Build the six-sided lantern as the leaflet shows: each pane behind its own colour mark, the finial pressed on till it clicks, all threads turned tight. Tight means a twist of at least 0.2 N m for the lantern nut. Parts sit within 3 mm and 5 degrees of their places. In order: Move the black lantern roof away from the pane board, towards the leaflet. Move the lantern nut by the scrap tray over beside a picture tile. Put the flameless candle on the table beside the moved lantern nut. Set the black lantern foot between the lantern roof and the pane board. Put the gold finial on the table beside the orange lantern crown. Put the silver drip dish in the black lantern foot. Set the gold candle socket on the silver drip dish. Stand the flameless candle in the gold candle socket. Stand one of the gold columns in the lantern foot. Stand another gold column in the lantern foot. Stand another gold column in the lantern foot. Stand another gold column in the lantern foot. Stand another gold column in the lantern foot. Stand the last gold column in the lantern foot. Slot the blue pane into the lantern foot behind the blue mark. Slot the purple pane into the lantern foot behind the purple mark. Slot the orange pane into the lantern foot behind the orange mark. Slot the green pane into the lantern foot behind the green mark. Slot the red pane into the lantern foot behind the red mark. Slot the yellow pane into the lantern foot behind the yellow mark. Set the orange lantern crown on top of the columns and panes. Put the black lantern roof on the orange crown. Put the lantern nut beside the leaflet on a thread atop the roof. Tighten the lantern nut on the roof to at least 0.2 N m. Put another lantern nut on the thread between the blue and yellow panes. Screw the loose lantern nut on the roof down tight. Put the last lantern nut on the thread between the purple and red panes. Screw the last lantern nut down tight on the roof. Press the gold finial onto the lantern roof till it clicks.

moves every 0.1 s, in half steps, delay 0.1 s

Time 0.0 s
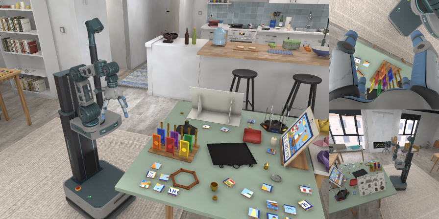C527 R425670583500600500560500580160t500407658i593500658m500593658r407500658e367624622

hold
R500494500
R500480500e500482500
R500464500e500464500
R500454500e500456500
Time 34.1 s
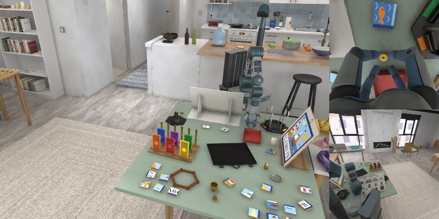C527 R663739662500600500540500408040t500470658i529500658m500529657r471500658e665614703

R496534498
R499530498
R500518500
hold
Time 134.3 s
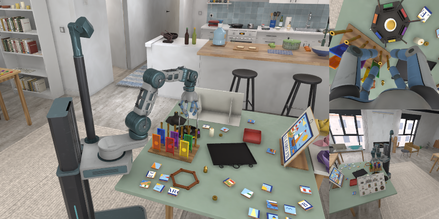C527 R539693616500600501584500446050t500465657i534500657m500534657r466500658e482614572

R490500389498522501500
R489500391498522501500
R489500391498522501500
R490498389500520500500e471492436
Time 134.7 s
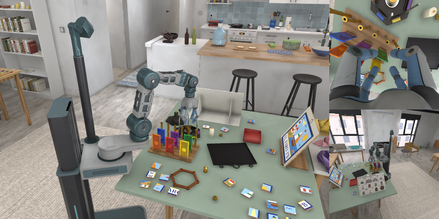C527 R536693592501600500574500433050t500465657i534500657m500534657r466500658e475610557

R490498392500518500500e472494437
R491500398499516503500
R493500421
R495500445498504501500
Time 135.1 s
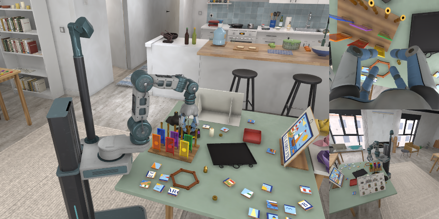C527 R534693571500600501567500426050t500465657i534500657m500534657r466500658e469609546

R497500472
hold
hold
hold
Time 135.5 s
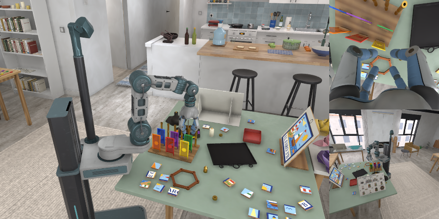C527 R534693568500600500566500425050t500465657i534500657m500534657r466500658e468609544

hold
B500500497
B499500491
B499500483
B498500477
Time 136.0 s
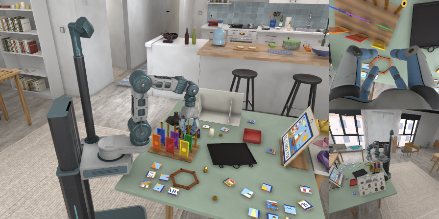C527 R534693566500600500565500424050t500465657i534500657m500534657r466500658e468609543

R501500497 B498500471
B498500465
B497500459
B496500454
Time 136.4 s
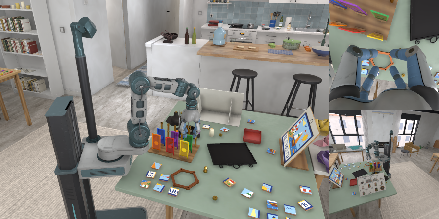C527 R535693553500600500557500418050t500465657i534500657m500534657r466500658e467609536

B496500449
B496500444
R501500499 B496500439
B495500435
